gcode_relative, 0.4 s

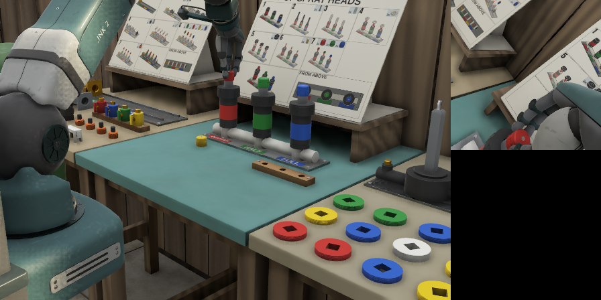R 768 166 172, 2 4 -100, 99 15 2, 15, tips 14 29 124, 25 58 125, 7 61 125. Base. Camera -337 -580 413, 78 53 -32, 57 -82 1

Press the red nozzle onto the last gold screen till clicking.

G91 G1 X1.6 Y0.7 Z10.1 A0.0 B0.0 C0.0 S0.7
